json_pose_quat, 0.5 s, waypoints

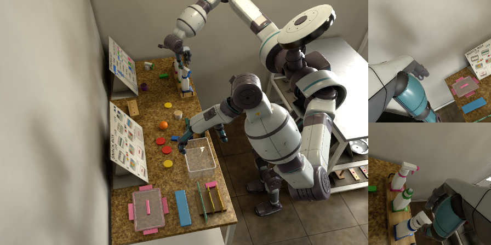R 533 -515 257, -9 6 -99, -66 -75 1, 38, tips 22 28 153, 34 87 154, 9 87 154. L 665 448 632, 0 0 -100, -100 0 0, 119, tips 21 14 152, 30 -130 154, 6 -130 154. Base. Camera 839 1047 1398, -12 -67 -73, -98 21 -3
{"right": {"position": [0.533, -0.515, 0.257], "rotation": [0.011, -0.935, 0.351, 0.050], "gripper": 0.038, "thumb": [0.022, 0.028, 0.153], "index": [0.034, 0.087, 0.154], "middle": [0.009, 0.087, 0.154]}, "left": {"position": [0.665, 0.448, 0.632], "rotation": [0.001, 0.707, -0.707, -0.001], "gripper": 0.119, "thumb": [0.021, 0.014, 0.152], "index": [0.030, -0.130, 0.154], "middle": [0.006, -0.130, 0.154]}, "base": [0.000, 0.000, 0.000]}

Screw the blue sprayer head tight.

{"right": {"position": [0.533, -0.516, 0.257], "rotation": [-0.009, -0.991, -0.134, 0.025], "thumb": [0.022, 0.029, 0.153]}, "left": {"position": [0.664, 0.447, 0.633], "rotation": [0.000, 0.707, -0.707, 0.000]}, "base": [0.001, 0.001, 0.000]}
